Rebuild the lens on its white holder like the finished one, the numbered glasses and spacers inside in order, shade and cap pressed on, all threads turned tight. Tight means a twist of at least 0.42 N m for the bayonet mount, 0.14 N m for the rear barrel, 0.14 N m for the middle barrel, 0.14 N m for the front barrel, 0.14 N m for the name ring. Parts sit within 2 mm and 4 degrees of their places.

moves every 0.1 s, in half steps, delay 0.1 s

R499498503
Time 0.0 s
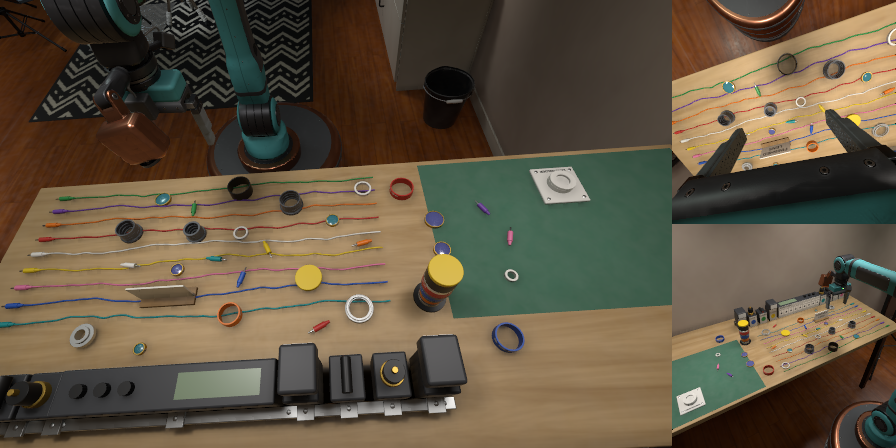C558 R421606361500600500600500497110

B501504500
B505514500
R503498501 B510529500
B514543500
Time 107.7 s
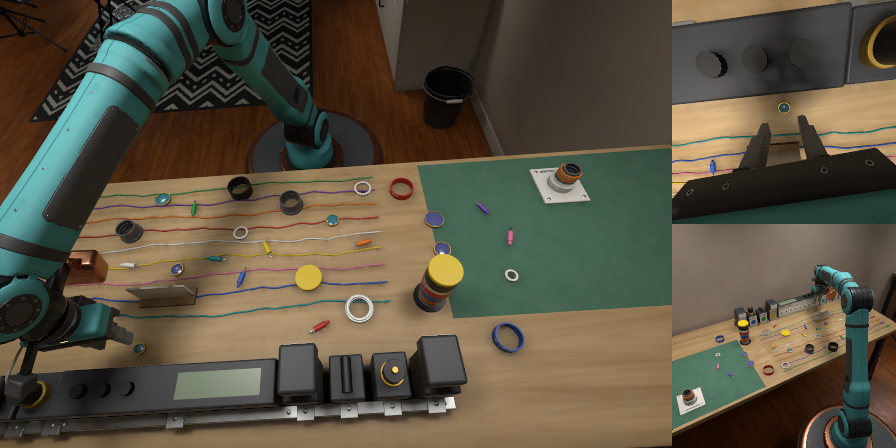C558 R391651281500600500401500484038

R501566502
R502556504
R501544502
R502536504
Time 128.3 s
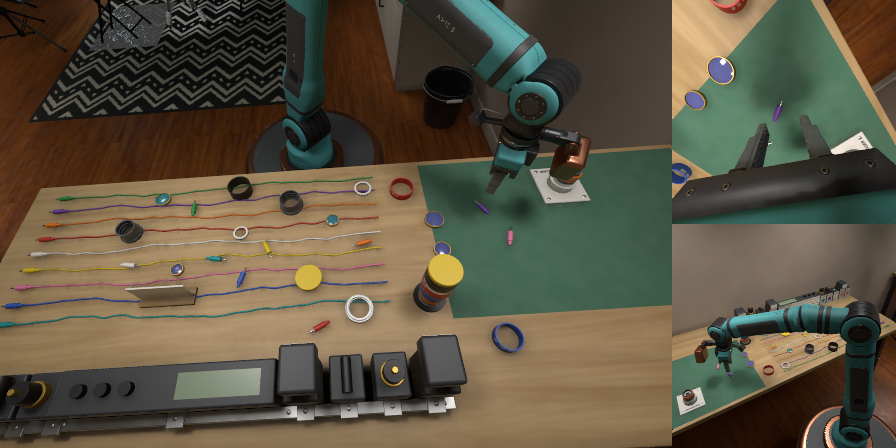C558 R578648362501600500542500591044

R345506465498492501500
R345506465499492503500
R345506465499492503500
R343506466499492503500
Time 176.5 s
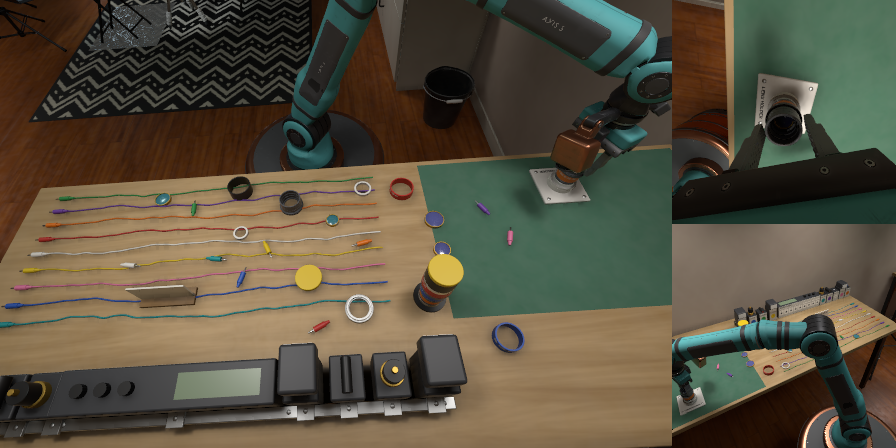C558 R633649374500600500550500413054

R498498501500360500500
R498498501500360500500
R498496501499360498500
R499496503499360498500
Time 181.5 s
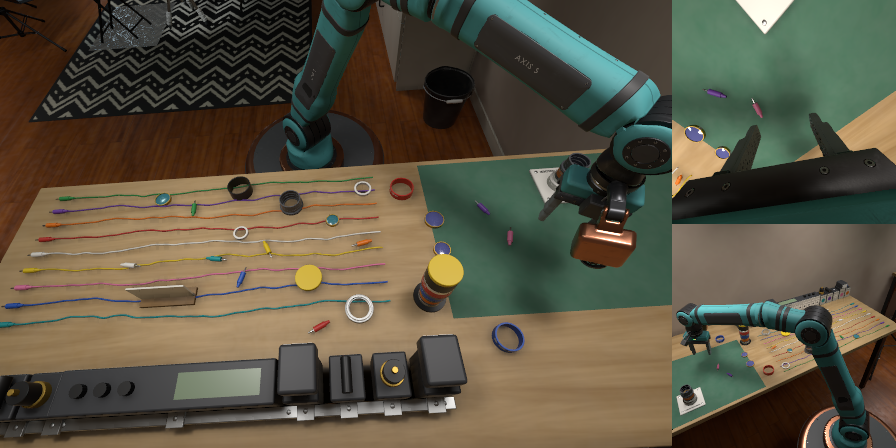C558 R604643328500600501589500455068

R418530374498464501500
R418532374500464500500
R418532374500464500500
R417532372499464498500
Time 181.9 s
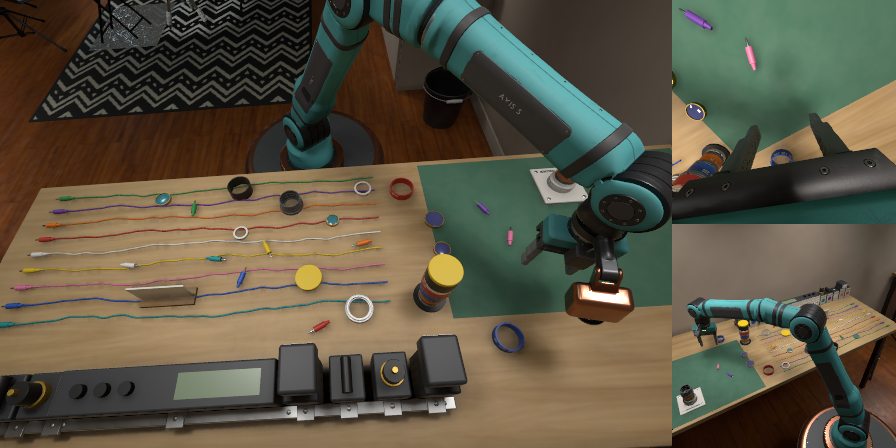C558 R591648309500600501596500473068

R420532377497464499500
R427534385497466499500
R437538404498472501500
R451542426498478501500
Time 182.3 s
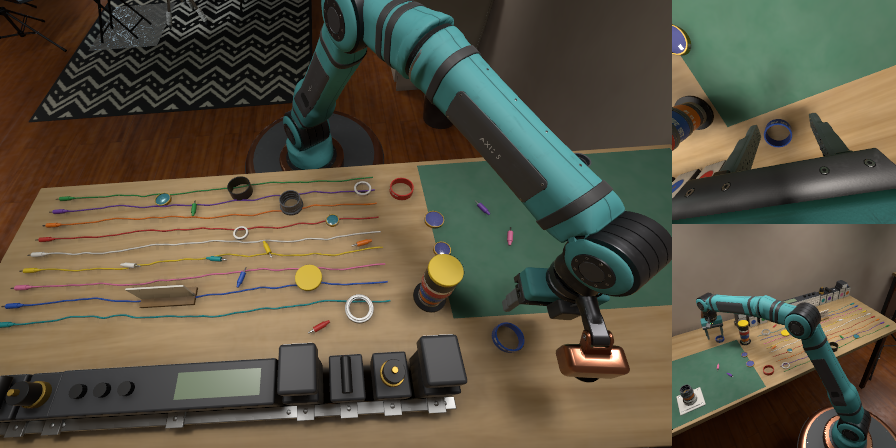C558 R580654290500600500600500492068

R468540454
R482532475
R490520490
hold
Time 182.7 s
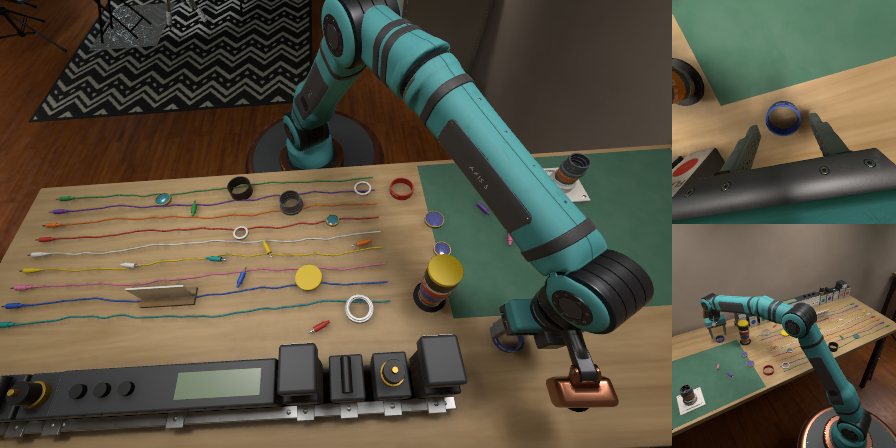C558 R575660282500600500600500499068

hold
R498498501
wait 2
R498506501
R498516501
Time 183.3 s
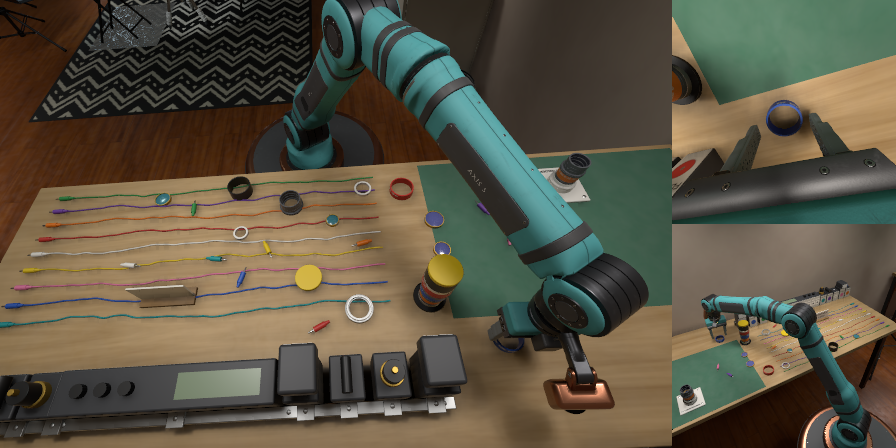C558 R574661282500600500600500499068

R498528501
R498534501
R498532501
R498524501
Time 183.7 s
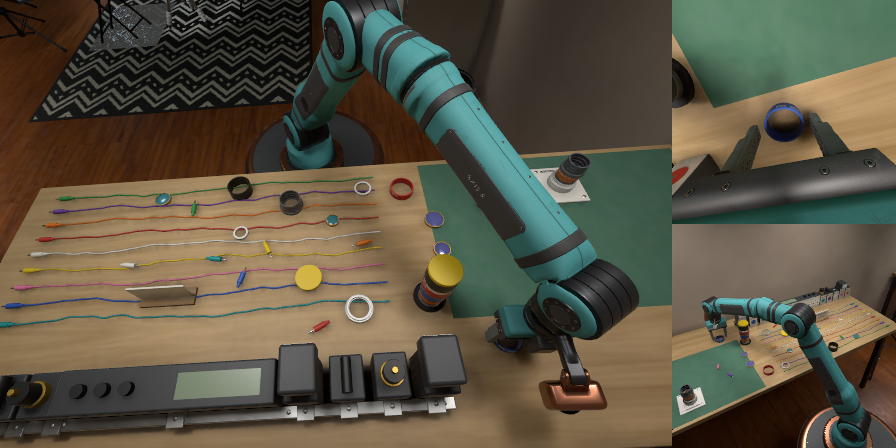C558 R574665282500600500600500499068

hold
hold
hold
hold
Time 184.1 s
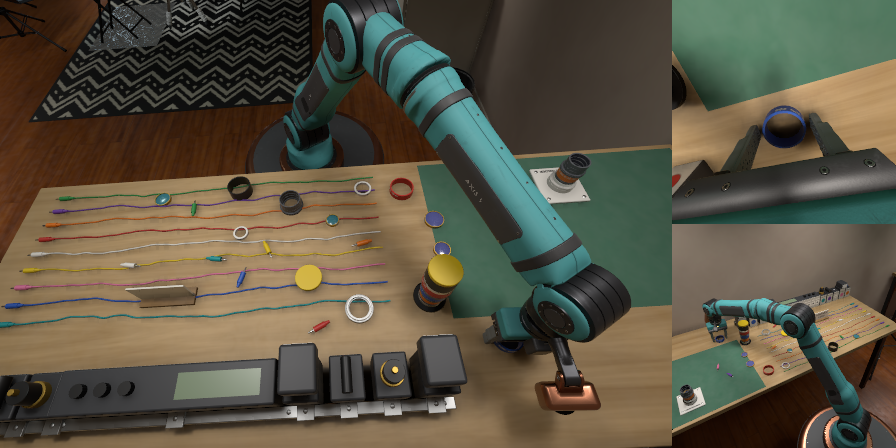C558 R574668282500600500600500499068

R498498501500500500477
hold
hold
hold
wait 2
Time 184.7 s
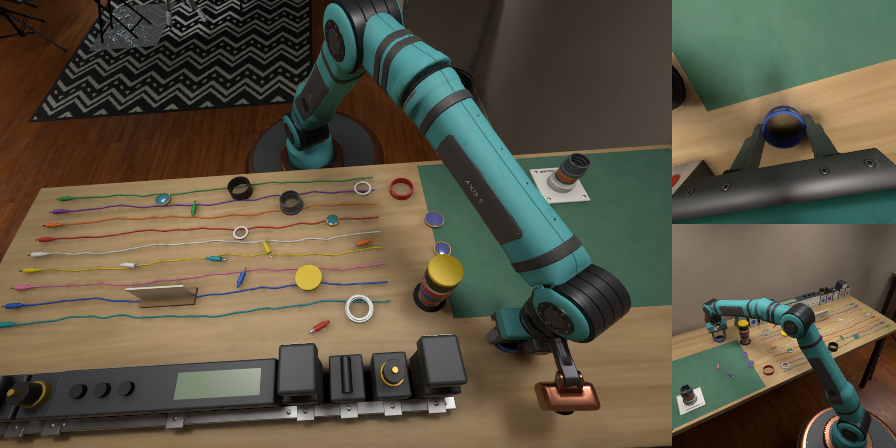C558 R574668282500600500600500499052

R499496503
R499496503500500500492
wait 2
R500484504
R502468508
R511452524499496498500
R522442541499494498500
R540442569497488499500
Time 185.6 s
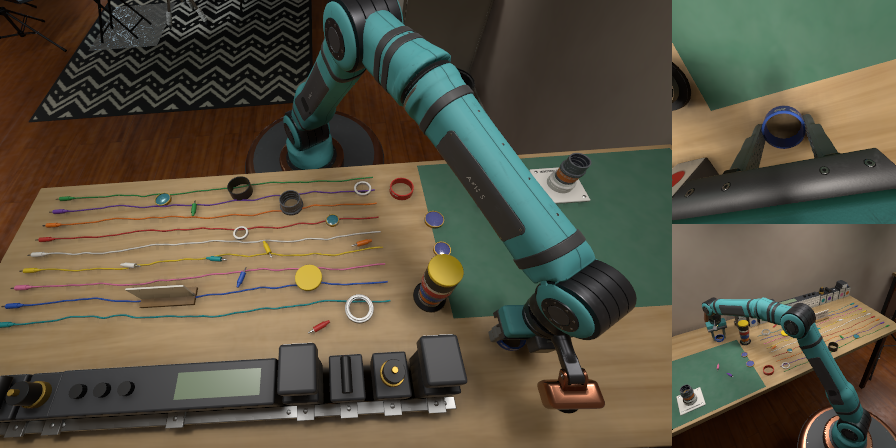C558 R575665283500600500600500499052

R555448593496484500500
R566456614496482500500
R571460623495480498500
R574462628495480498500
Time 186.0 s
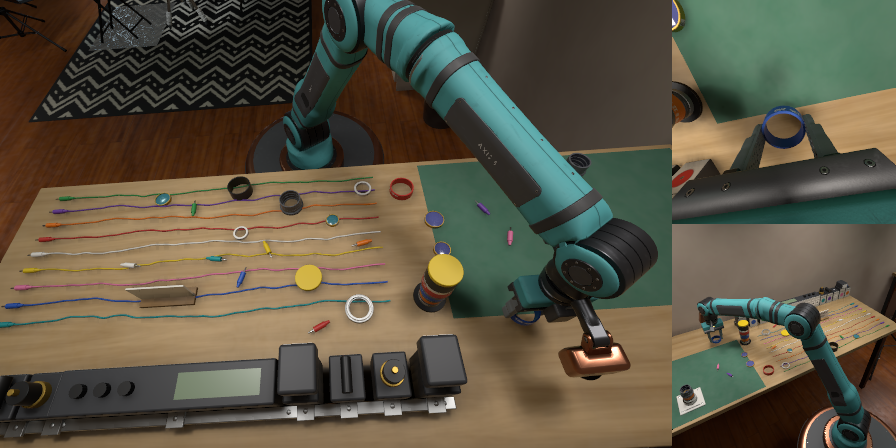C558 R582658294500600498600500507052

R575462627495480498500
R576462629495480498500
R576464629496480497500
R576462629496480497500
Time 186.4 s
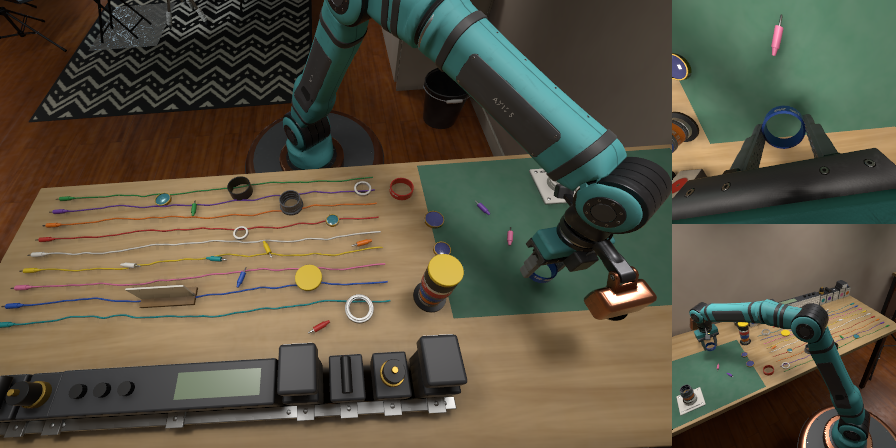C558 R594653313500600495599500517052

R576464629496480497500
R576462629495480498500
R576464629495480498500
R576464629495480498500
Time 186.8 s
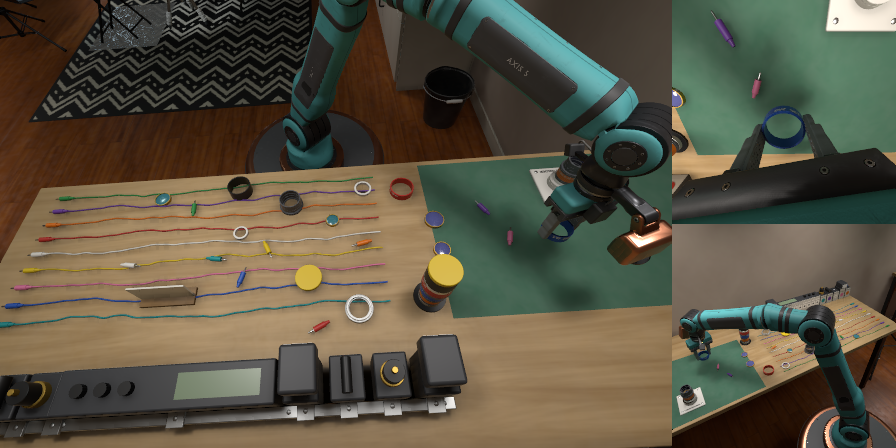C558 R606647332502600492596500527052

R575462627496480497500
R576464629496478497500
R574464628496480497500
R570468621496480497500
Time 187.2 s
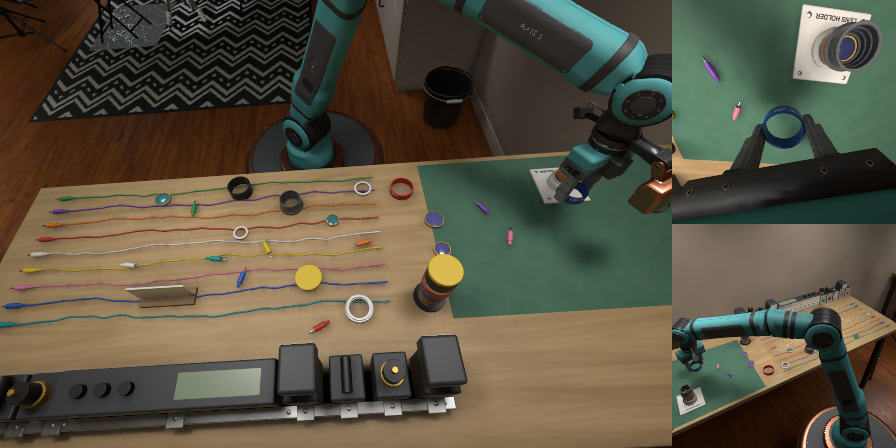C558 R618642351503599490593501537052

R564474611496482497500
R554488591498486496500
R542502573498490496500
R527514549
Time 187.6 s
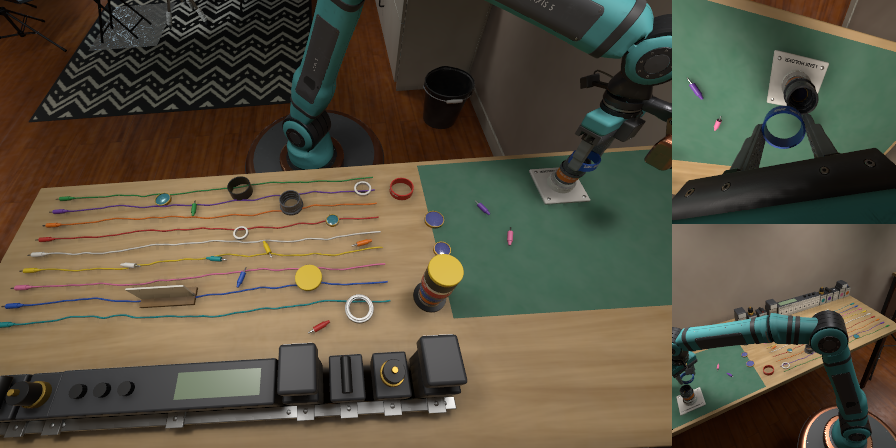C558 R629639368505599488589501546052

R513518529
R506514515
hold
hold
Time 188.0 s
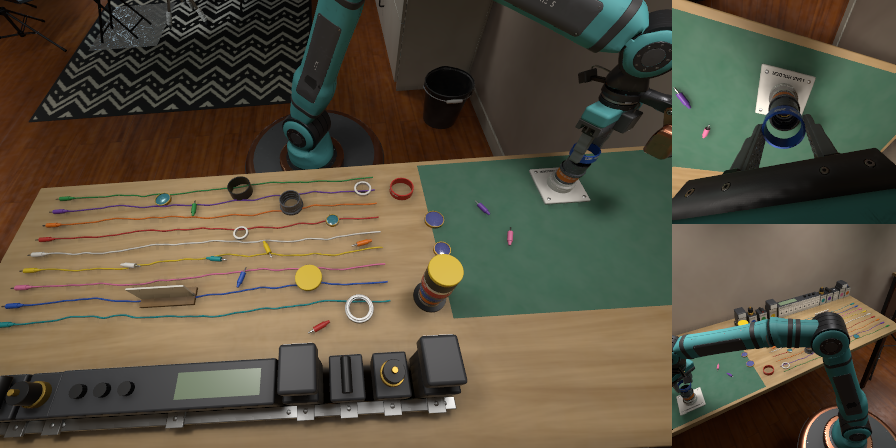C558 R633641374507599488587500549052

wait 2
R498500501
R498502501
R498506501
R498508501
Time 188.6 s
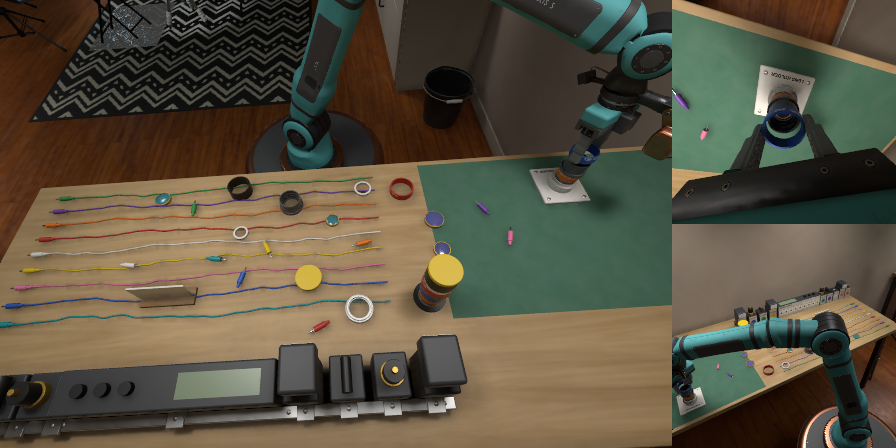C558 R633642375507599488587500549052

R498508501
R500506500
R499504498
R499502498501500502500
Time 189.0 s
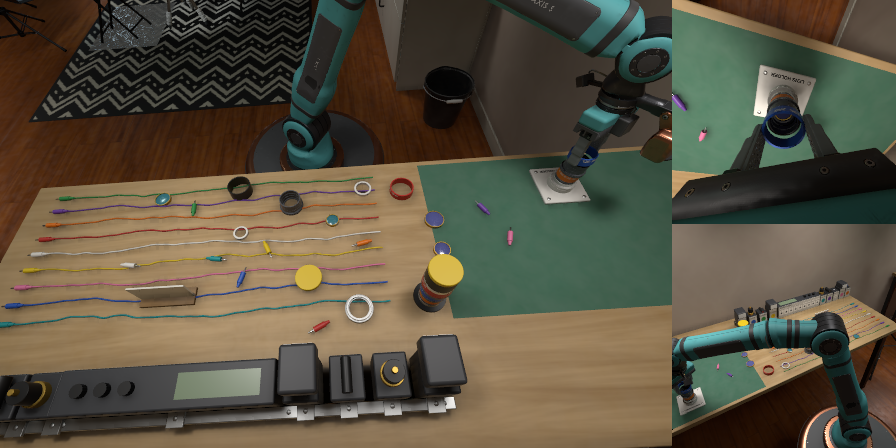C558 R633644374507599488587500549052

R499504498504500503500
R500504500506500503500
R498506501510500506500
R499504503514500509500
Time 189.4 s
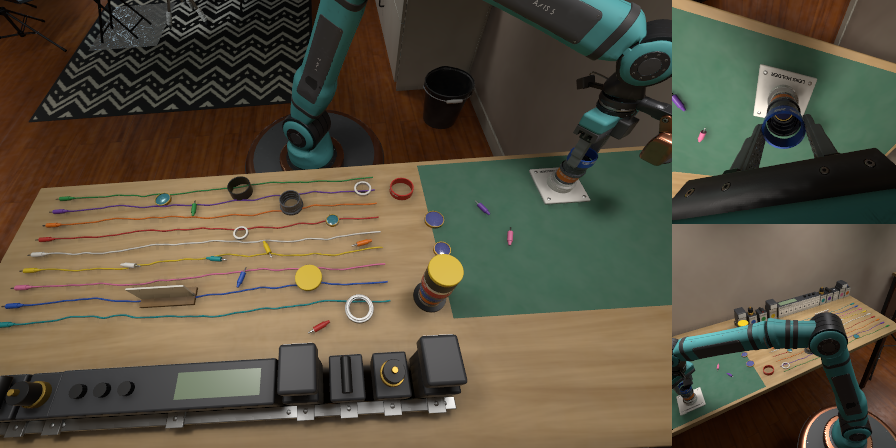C558 R633645374506599489587500549052

R499504503516500509500
R499504503515500508500
R497506504513500507500
R497508504
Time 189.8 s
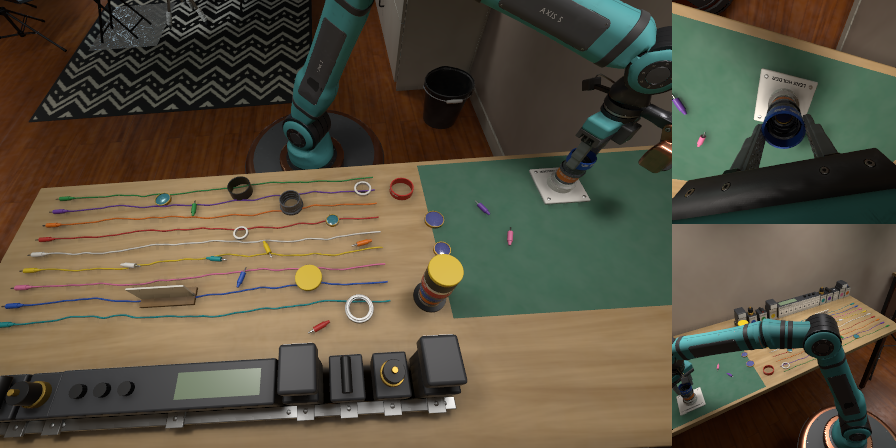C558 R633646374502600497587500549052

R499508503
R499510503
R498510501
R498512501
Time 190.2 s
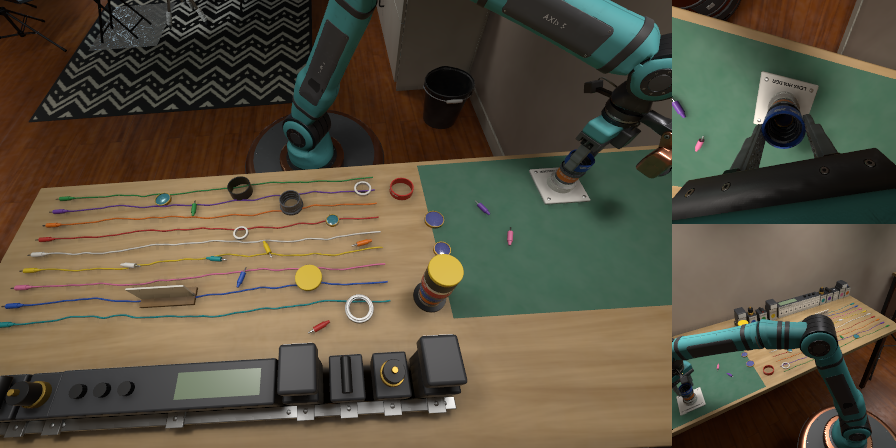C558 R633648374500600500587500549052

R498510501
R498510501
hold
R496504502
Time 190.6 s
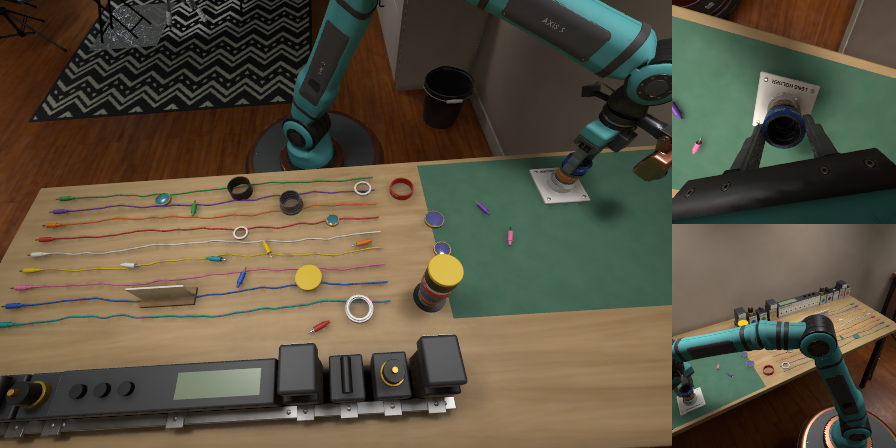C558 R633650374500600500587500549052

hold
hold
R499496503
R499496503
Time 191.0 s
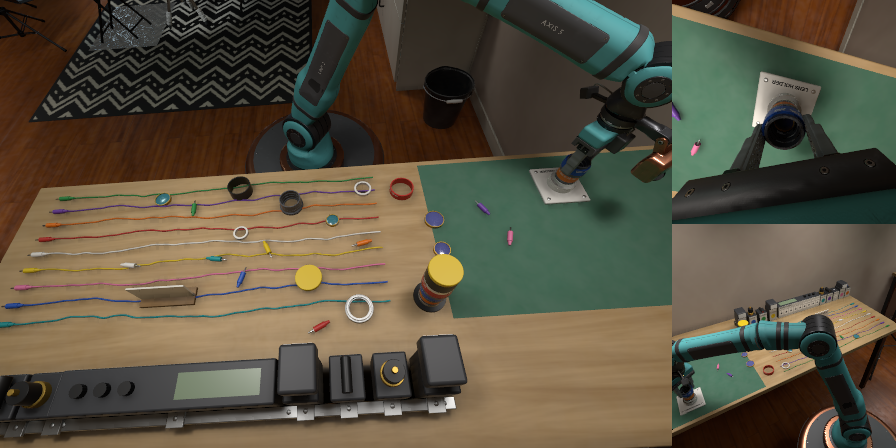C558 R633651374500600500587500549052

hold
R498498501500500500510
hold
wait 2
R499496503
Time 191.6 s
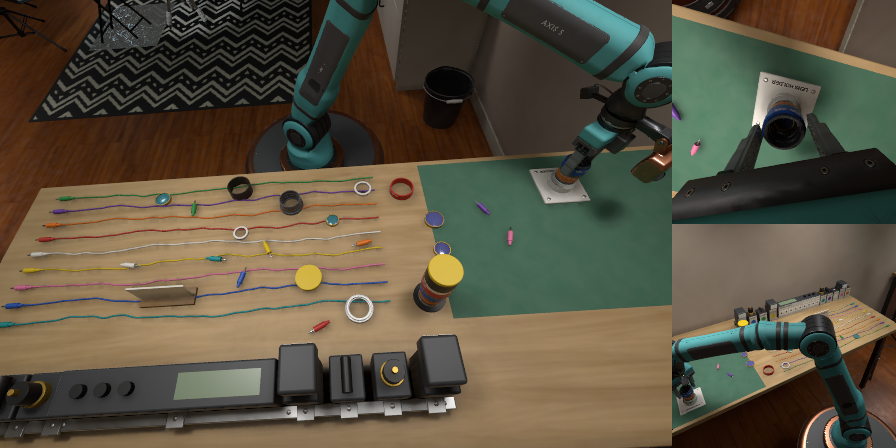C558 R633651374500600500587500549062

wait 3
R498482501
R496464502
R496432502
R494410501499498498500
R484404500
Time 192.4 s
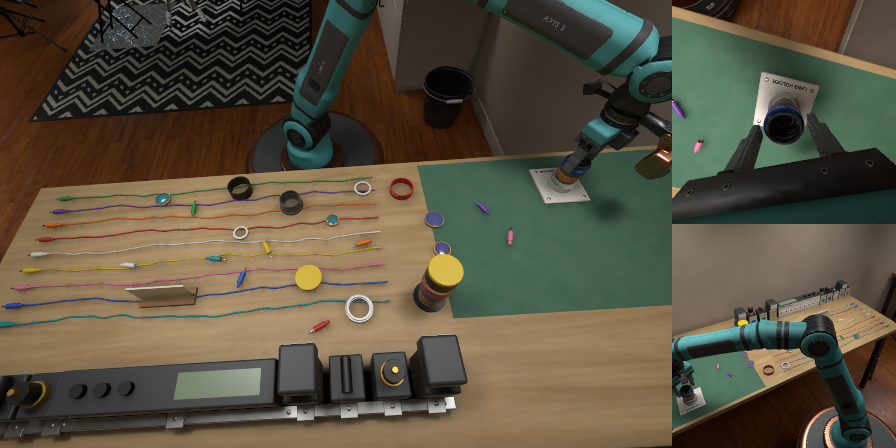C558 R633647374500600500587500549062

R469416496500496500500
R443442492500494500500
R417468490500492500500
R389492485500490500500
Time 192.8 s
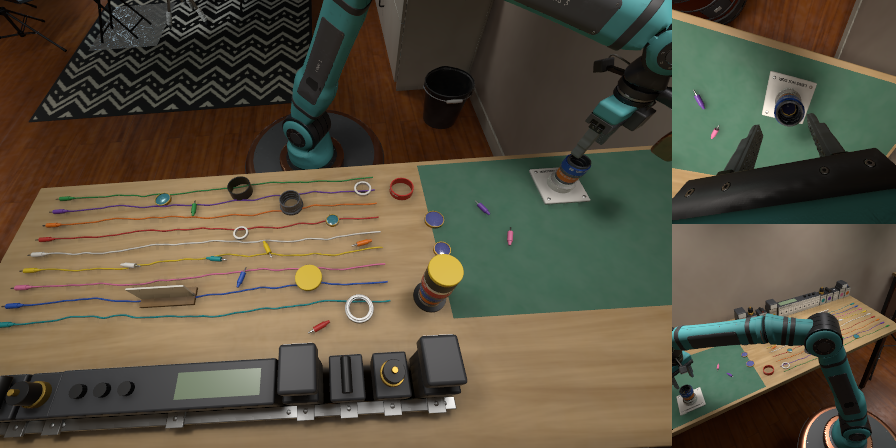C558 R630634374500600500587500550062

R368510482500488500500
R353520479500488500500
R347526478500488500500
R345526479498488501500
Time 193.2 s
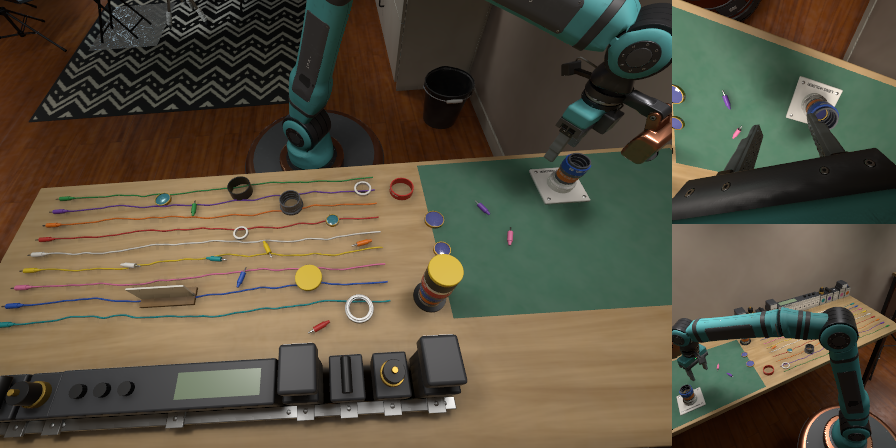C558 R612634371500600500584500555062

R345526479498488501500
R345526479498486501500
R345526479500486500500
R345528479500486500500
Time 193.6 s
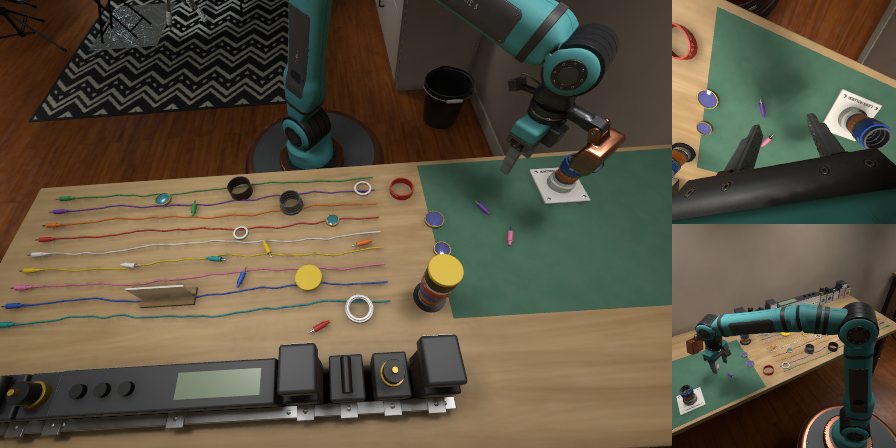C558 R589639368500600500580500560062

R345528479500488500500
R345528479498488501500
R344526480498488501500
R344526480498488501500
